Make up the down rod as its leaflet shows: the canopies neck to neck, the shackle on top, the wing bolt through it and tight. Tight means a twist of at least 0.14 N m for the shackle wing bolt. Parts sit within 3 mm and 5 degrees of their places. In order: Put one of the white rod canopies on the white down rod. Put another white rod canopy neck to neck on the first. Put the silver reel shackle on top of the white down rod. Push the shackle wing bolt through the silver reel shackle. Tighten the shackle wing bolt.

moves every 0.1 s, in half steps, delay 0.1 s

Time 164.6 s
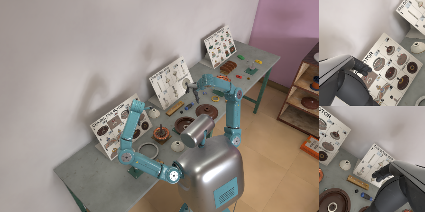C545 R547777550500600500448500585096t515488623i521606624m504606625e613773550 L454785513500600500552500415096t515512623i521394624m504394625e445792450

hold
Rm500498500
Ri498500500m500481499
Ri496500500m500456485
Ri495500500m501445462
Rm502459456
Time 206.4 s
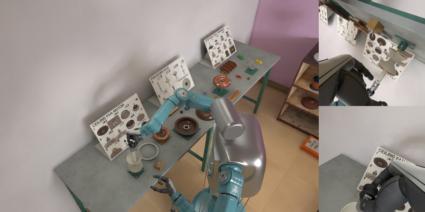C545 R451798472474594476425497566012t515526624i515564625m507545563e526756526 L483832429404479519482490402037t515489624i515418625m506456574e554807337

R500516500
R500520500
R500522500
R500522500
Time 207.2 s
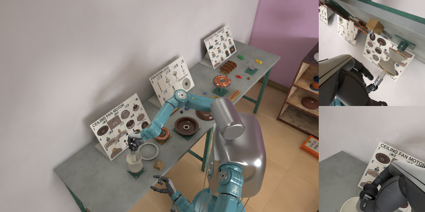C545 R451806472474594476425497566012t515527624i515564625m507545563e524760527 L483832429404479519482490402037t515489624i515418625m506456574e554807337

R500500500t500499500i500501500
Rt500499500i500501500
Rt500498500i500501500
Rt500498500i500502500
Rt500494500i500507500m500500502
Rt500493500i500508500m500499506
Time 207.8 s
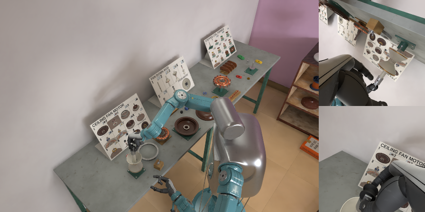C545 R451807472474594476425497567017t515524624i515566625m507545563e524760527 L483832429404479519482490402037t515489624i515418625m506456574e554807337

Rt500495500i500507500
Rt500499500m500500506
Rm500500506 Li500499500
Lt500504501i501494501m499500508
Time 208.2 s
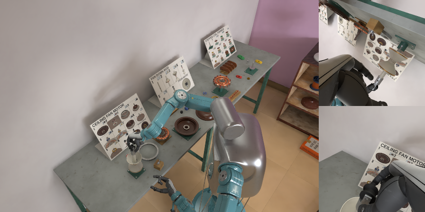C545 R451807472474594476425497567026t515518624i515575625m507544569e524760527 L483832429404479519482490402037t515489624i515418625m506456574e554807337

Lt500512501i504486501m499493527
Lt500519500i505483500m499467546
Lt500519498i506484498m501443540
Li504493499m502445522
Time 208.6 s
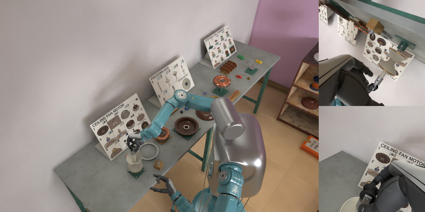C545 R451807472474594476425497566025t515519624i515575625m507544574e524760527 L483832429404479519482490402059t515500625i519404626m505449603e554807337

Li503494499m500470504
Lm500487500
hold
Rt500498500i500501500 Lt500495501i501502500m500502500
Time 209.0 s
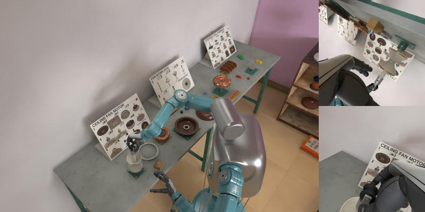C545 R451807472474594476425497566025t515519624i515575625m507544574e524760527 L483832429404479519482490402096t515512623i523395625m506397625e554807337

R503490502t500496500i500504500 L496506510506498490500t500489502i501507501m500510500
R506478506 L492512524518494476500t500485501i500511500m500512500e482516514
R510462511 L490516539529490461500t500487500i500507499m500512500
R515450514 L488520549537488448500t500490500i500504498m500512500
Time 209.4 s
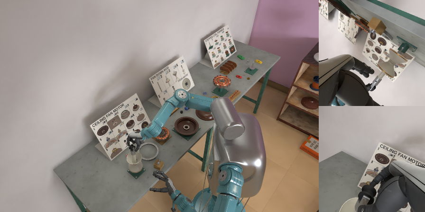C545 R452804473474593476425497567030t515516624i515578625m507544574e525759528 L482833431402486516484497401083t515502625i524404627m506403625e552808339

R520440529499500497500 L491522553543486435500t500490500i500506499m500512500
R524436545496500495500 L494522555545486427500t500487500i500511500m500512500
R528442565495502492500 L499522558541484422500t500489500i500512500m500512500e449516541
R531452583495502490500 L502520558538484420500t500490500i500512500m500512500e442506544
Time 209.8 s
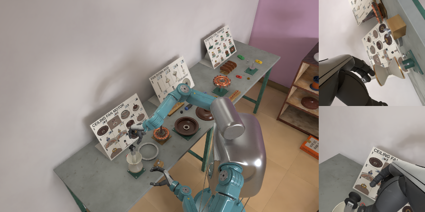C545 R456792479476594474425499567031t515515624i515579625m507544574e528752535 L480839442404528508501532405057t515488625i524414625m506418625e545816346

R535460592495502490500 L507516561533482417500t500491500i500512500m500505500e437502552
R535464595495504490500 L508512566527478415500t500496500i500510500m500505500e431500565
R534468589496504491500 L511508573518472417500t500497500i500505500m500504500e423498589
R530472580497504493500 L514504579511464418500t500498499m500503499e421500611
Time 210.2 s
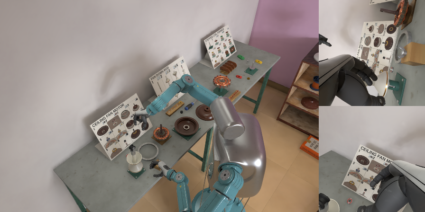C545 R463783498481594471427507568031t515515624i515579625m507544574e535748552 L482845456436576509538543418034t515477625i524429626m506428626e531818358

R523478566 L515500582506460426500t500500499i500501500m500501500e431502626
R516482550499502497500 L513500581501458437500t500497499i500502499m500502499e446502632
R509488527 L510510563497462451500t500492499i500505499m500504499
R504496509501500498500 L508522540498468466500t501487497i499507498m500507498
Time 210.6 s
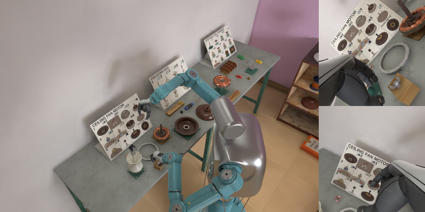C545 R469777512484594470429510570031t515515624i515579625m507544574e542748563 L487846473483599503577515438030t515476624i524431625m506431625e517818384

L503520521500480481500t500502501i500498501m500499501
Lt499506501i500497501
Li501496501
hold
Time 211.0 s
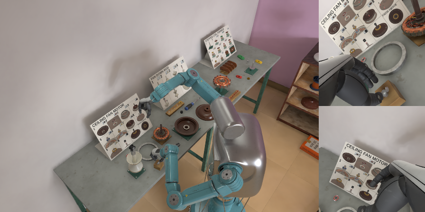C545 R469777514484594470429510570031t515515624i515579625m507544574e543748563 L489849479500600500587500450024t515472624i523433625m506433625e515819395

L500500500500500500500t500500501i500501500
L500510500t500499500i500501500
L498524499m500501500
L498532499t500497500
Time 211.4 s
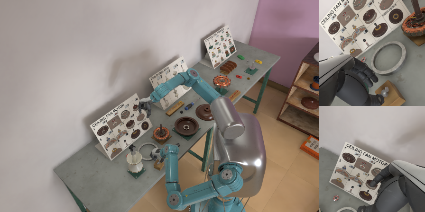C545 R469777514484594470429510570031t515515624i515579625m507544574e542748563 L489851479500600501587500450027t515474624i524433625m506432625e516821395

L498530499t501493499i500503500m500504499
L500524500t500498500i500502500m500502500
L500518500t500496499i500503499m500503499
L500512500t500502500i500501500m500500501
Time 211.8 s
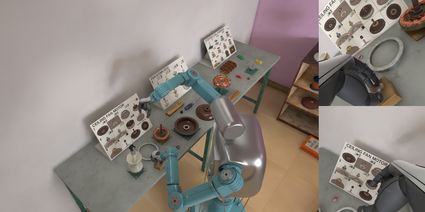C545 R469777514484594470429510570031t515515624i515579625m507544574e542748563 L488856479500600500587500450020t516470624i524435625m506435625e517823394

Lt500498500i500504500m500504500
Lt500498501
Li500504500m500505500
Lt500497500i500504500m500505500
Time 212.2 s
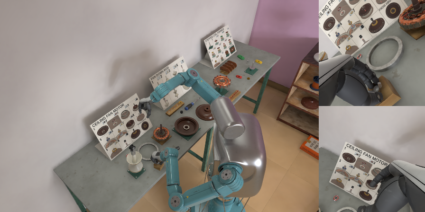C545 R469777514484594470429510570031t515515624i515579625m507544574e542748563 L488858479500600501587500450016t515469624i524438625m506438625e518823394

Lt500495500i500504500m500505500
L498504499i500504500m500505500
Lt500495500i500505500m500505500
L498498499t500496499i500501500m500501499
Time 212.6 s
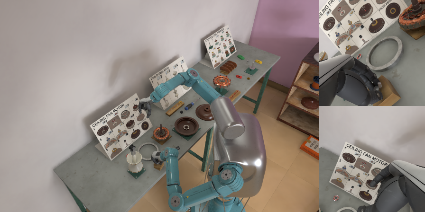C545 R469777514484594470429510570031t515515624i515579625m507544574e542748563 L488857479500600501587500450009t515467625i524442626m506444626e517823394

L500490500t501490497i499503499m500503498
L500474500t501484494i498506497m500505496
L500460500t501484494i498508496m499507496
L500456500t501484495i498510497m499508497
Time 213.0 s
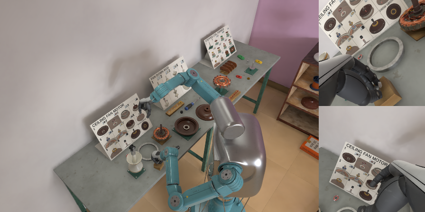C545 R469777514484594470429510570031t515515624i515579625m507544574e542748563 L488854479500600501587500450006t516464624i524442626m507444625e516821395

L502456501t501485495e484474507
L500468500
hold
L500498500
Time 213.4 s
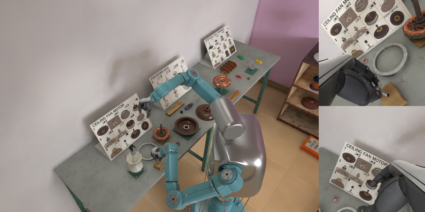C545 R469777514484594470429510570031t515515624i515579625m507544574e542748563 L488846479500600501587500450006t515464624i524443626m506445625e514818395

hold
hold
L497490498507490497500
L494474494518478490500
L490462486533466485500
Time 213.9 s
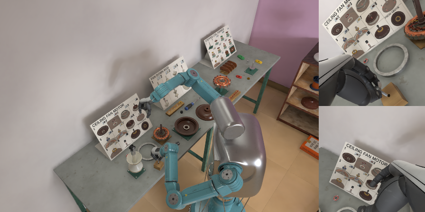C545 R469777514484594470429510570031t515515624i515579625m507544574e542748563 L488845479501600502588500453006t515464624i524443626m506445625e514818395

L482458479545454481500
L474460474556446478500
L470464472565444479500
L469470471568442481500
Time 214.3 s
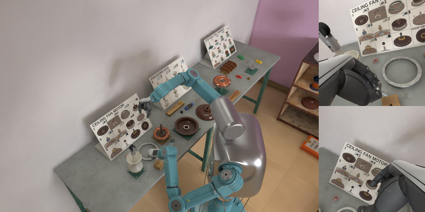C545 R469777514484594470429510570031t515515624i515579625m507544574e542748563 L485836476508593536599498483006t515464624i524443626m506445625e518823389

L470474472568442481500
L471478475569444480500e558556482
L473482476569444480500e561556496
L475482475568442478500e563558516
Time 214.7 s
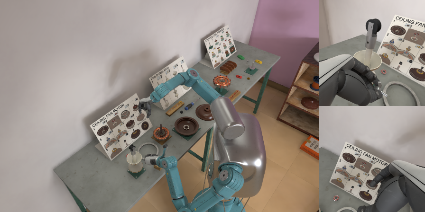C545 R469777514484594470429510570031t515515624i515579625m507544574e542748563 L478829472495562579596481521006t515464624i524443626m506445625e530835383

L478480475567440476500e562558536
L480480471565440475500e557552552
L484478469563440471500e550544567
L487476468557442469500e525524558
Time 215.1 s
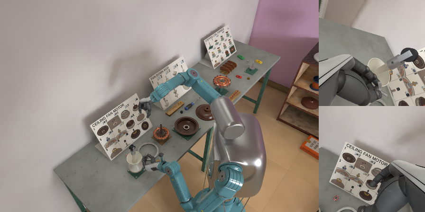C545 R469777514484594470429510570031t515515624i515579625m507544574e542748563 L471823466464521591575448542006t515464624i524443626m506445625e543847389

L486474470550446470500e502508553
L483476482537456474500e491500560
L479484499527466479500e486494564
L482490506515480488500
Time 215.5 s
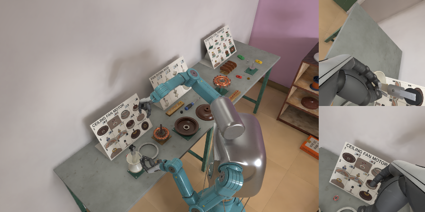C545 R469777514484594470429510570031t515515624i515579625m507544574e542748563 L467817459433501574543419540006t515464624i524443626m506445625e546850402

L492496505505492496500
Li498510496
hold
hold
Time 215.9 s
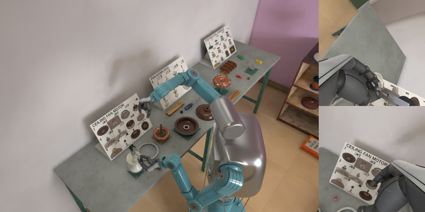C545 R469777514484594470429510570031t515515624i515579625m507544574e542748563 L464816459426500568535415538006t515464624i524443626m506445625e544849408

L501500503499494497500
L501500506496486495500
L500498507495488497500
L497500508498494499500
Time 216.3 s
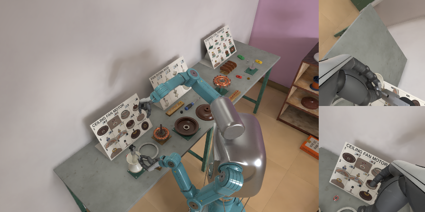C545 R469777514484594470429510570031t515515624i515579625m507544574e542748563 L464816460423502564532414541006t515465624i524443626m506445625e544848410

L494500506
L491500506
L490500508500502500500
L489500510
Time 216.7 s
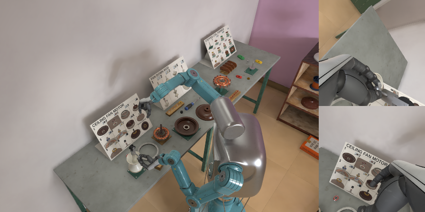C545 R469777514484594470429510570031t515515624i515579625m507544574e542748563 L463816461421503562530415543006t515465624i524443626m506445625e543848412

L486500510500502500500
L485500512500502500500
L485500512
L486500510
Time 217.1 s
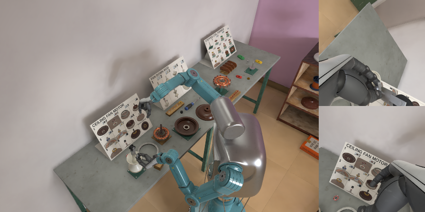C545 R469777514484594470429510570031t515515624i515579625m507544574e542748563 L460816464422503563531415542006t515465624i524443626m506445625e541847414

L489498510
L490500508
L493500507
hold
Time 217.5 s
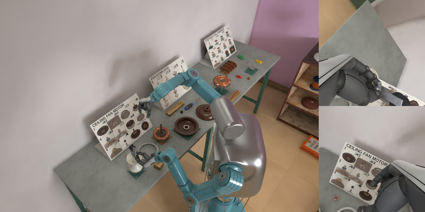C545 R469777514484594470429510570031t515515624i515579625m507544574e542748563 L458816466422503563531415542006t515465624i524443626m506445625e540845416

L499500502
Le495498492
hold
hold
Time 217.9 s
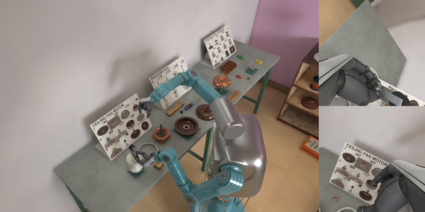C545 R469777514484594470429510570031t515515624i515579625m507544574e542748563 L457816466422503563531415542006t515465624i524443626m506445625e539845415

L500500500481502516500
L500502500461502537500
L498502499444500552500i497511495m500506497e504508448
L498504499433500562500
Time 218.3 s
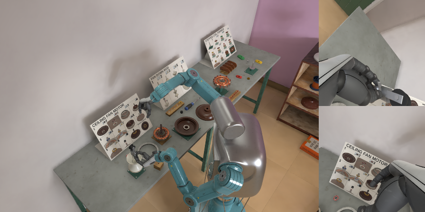C545 R469777514484594470429510570031t515515624i515579625m507544574e542748563 L457816466422502563545431557005t516465624i524443626m506446625e539846408

L498504499424500568500e499500433
L500502500421500574500
L499502497419500577500t499485495i498511496m500504498e490486433
L499502497417500576500
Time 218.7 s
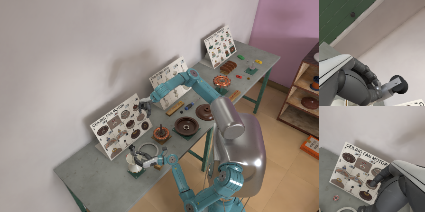C545 R469777514484594470429510570031t515515624i515579625m507544574e542748563 L457816466422497563563492577005t517465624i523443625m506446625e539846398

L499500497419500574500e475468438
L498500499419502574500
L497500498417502576500
L497498498417500576500
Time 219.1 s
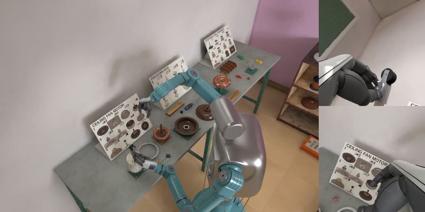C545 R469777514484594470429510570031t515515624i515579625m507544574e542748563 L457816466425494566545569557005t517465624i524443625m506446625e534840384

L497498498419500574500t498486495
L495496497419502574500
L497496498419502574500
L498496499419500577500
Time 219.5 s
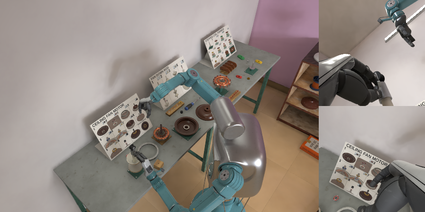C545 R469777514484594470429510570031t515515624i515579625m507544574e542748563 L457816466429495570494600501005t516464624i524443625m506445625e527827375

L498496499417500576500
L497494501419502574500e462384470
L499494502419502574500e462360478
L501494503417500576500e471352489
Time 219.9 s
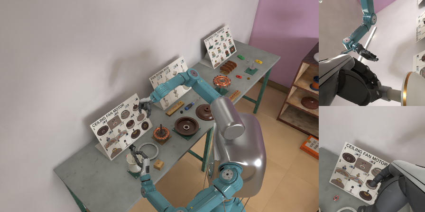C545 R469777514484594470429510570031t515515624i515579625m507544574e542748563 L457816466431499572444564448005t516464624i524443625m506445625e519808367

L502496501416500575500e486358496
L502496501417502573500e493370507
R500500500 L502498504417502573500e500376519
Re500500500 L501498506419500574500e506370536
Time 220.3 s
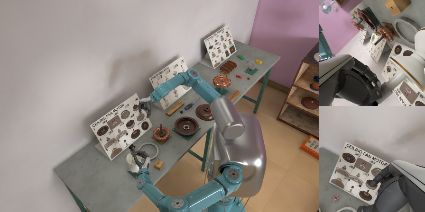C545 R469777514484594470429510570031t515515624i515579625m507544574e542748563 L457816466430504571429486431005t516464624i524443625m506445625e515778366

L502498504419500574500
L501498503419498574500
L499498502419498574500e510416567
L501500503416498575500e498460556
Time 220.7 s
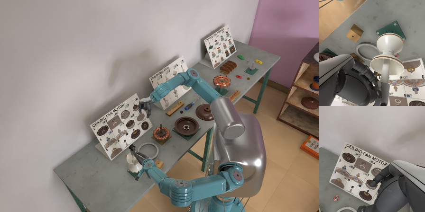C545 R469777514484594470429510570031t515515624i515579625m507544574e542748563 L457815466426505567466412469005t516464624i524443625m506445625e518749379

L505504503414498574500t498486495e481508542
L505506503417500573500e467542541
L502504504420500572500e464552551
L501504506423498570500t498490497i498509497m500504499
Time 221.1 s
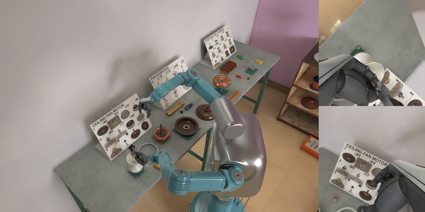C545 R469777514484594470429510570031t515515624i515579625m507544574e542748563 L457816466424505565514404523005t515464624i524443625m506445625e514752386

L501504506430498567500t500496499i499503499m500501499e478524585
L502502504442502556500t501500500i500499500m500499500e480544556
L502502501477506526500t500501500i500498500e485542493
L501500494512510491500t500502500i500498500m500498500
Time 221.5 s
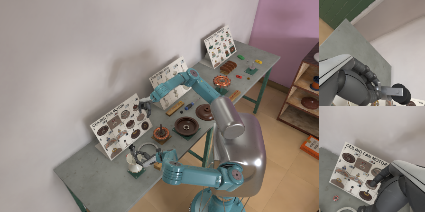C545 R469777514484594470429510570031t515515624i515579625m507544574e542748563 L457816466423501564553445565007t516465625i524442626m506445625e509759400

L507500488535508470500t499502500i500498500m500497500
L515500483546504460500t500505500i500495500m500492500
L518500483555502449500i500494500m500490500
L517500484566500440500i500496500m501493500e528510409
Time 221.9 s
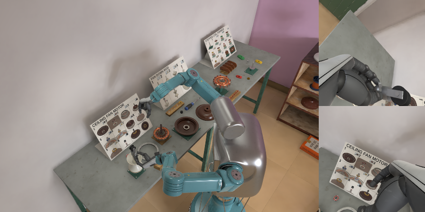C545 R469777514484594470429510570031t515515624i515579625m507544574e542747563 L459816464426500567545426549014t515468625i524438626m506441625e510762387

L511500490576500432500m501497500e529518412
L504500498581502426500t500501500e531522420
L500502500583502424500m500501500
Re500502500 L502502501580502425500e522488469
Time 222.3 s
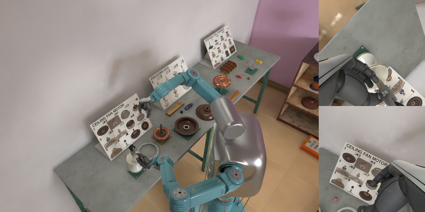C545 R469777514484594470429510570031t515515624i515579625m507544574e542748563 L461816462426500567500400500022t516471625i524434626m506434625e516766368

L499498502570502437500
L494494499557498450500e502428539
L492494497549498455500e498458529
L500500500555502449500e494518499
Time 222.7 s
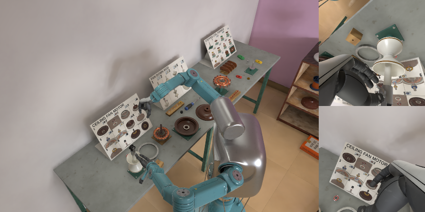C545 R469777514484594470429510570031t515515624i515579625m507544574e542748563 L461816462426500567456424451022t515472625i524434626m506435625e519758368

Re500500500 L502504501570500437500e489580472
L501504498580500428500e493616462
L499502497583502424500e496614476
L501502498584502422500
